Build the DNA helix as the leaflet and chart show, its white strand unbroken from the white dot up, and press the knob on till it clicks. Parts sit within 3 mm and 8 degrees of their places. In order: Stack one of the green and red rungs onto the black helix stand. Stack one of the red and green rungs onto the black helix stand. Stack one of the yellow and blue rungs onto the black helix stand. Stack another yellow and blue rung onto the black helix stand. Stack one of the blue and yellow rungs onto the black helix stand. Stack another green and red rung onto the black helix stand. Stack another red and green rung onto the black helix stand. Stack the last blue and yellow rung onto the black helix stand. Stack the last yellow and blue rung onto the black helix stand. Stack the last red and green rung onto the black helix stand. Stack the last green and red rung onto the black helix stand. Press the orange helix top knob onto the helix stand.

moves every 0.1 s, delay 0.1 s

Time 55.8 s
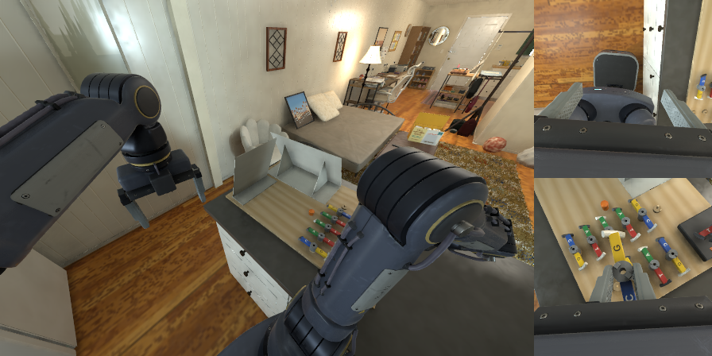C539 R596619339477577560593500535026e543536288 L450576316500600500579500561110e436539242

R532460534501518500500
R534463537501518499500
R534466538501517499500
R535469540500517500500
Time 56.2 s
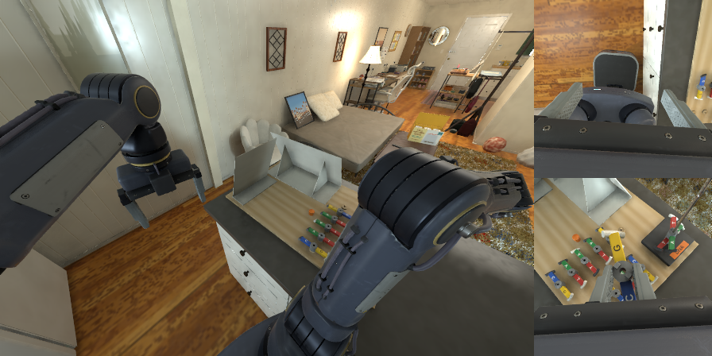C539 R610602355493577564600500510026e544536288 L450576316500600500579500561110e436539242

R536473542500516500500
R537477543501514500500
R538481544501512499500
R537487544501509499500
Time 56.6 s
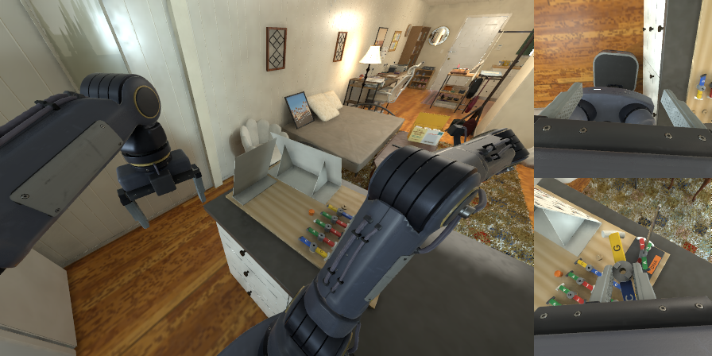C539 R626590373508577563599501487026e553540297 L450576316500600500579500561110e436539242

R535491543501507500500
R529497537501505500500
R523501528
R513505515
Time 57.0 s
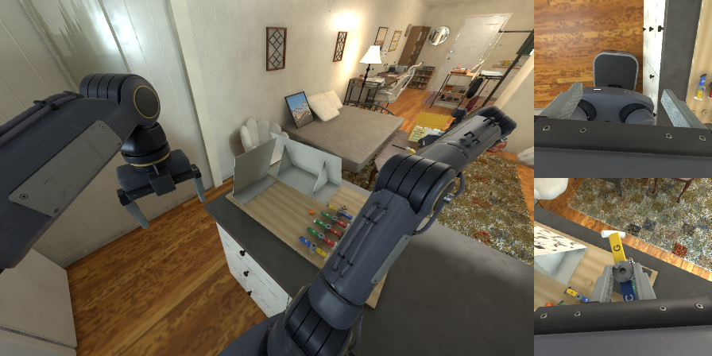C539 R640587392515577562597501476026e566552312 L450576316500600500579500561110e436539242

R504507503
R499504499
R499500498
hold
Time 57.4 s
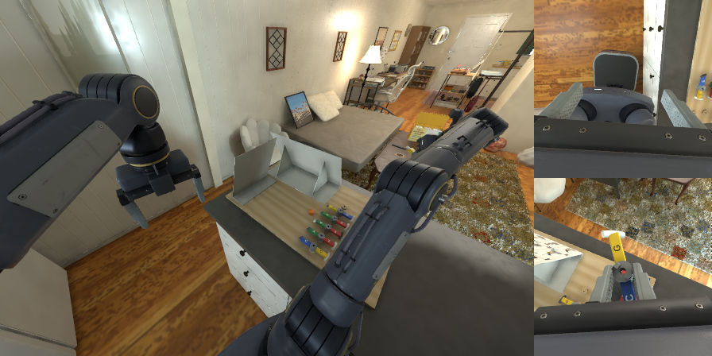C539 R643589396515576563597500476026e570557316 L450576316500600500579500561110e436539242

hold
hold
R499500498499500500500
R500501497
